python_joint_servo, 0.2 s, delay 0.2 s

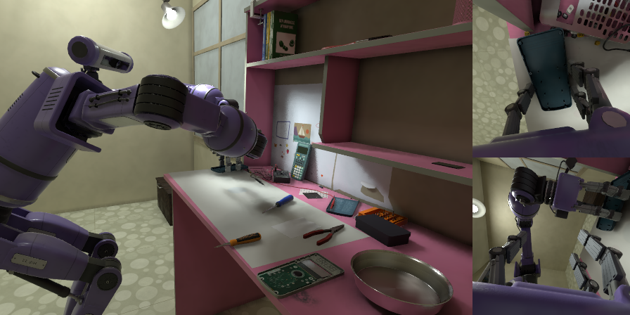R joints 102 99 -81 103 16 64 -24, 570 -157 187, 0 100 0, 0 0 -100, 96. L joints 139 46 -98 83 -74 76 73, 663 -26 33, 0 0 -100, 17 -99 0, 73. Torso joints 222. Camera 148 -1121 328, 44 87 -21, 89 -45 2
right.servo_j([1.782, 1.732, -1.416, 1.796, 0.285, 1.113, -0.426])
right.gripper.move(0.096)
left.servo_j([2.419, 0.799, -1.714, 1.454, -1.290, 1.331, 1.283])
left.gripper.move(0.073)
torso.move(0.222)

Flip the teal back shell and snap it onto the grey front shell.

right.servo_j([1.781, 1.730, -1.417, 1.794, 0.285, 1.114, -0.427])
left.servo_j([2.464, 0.821, -1.701, 1.484, -1.260, 1.366, 1.296])
left.gripper.move(0.065)
torso.move(0.223)
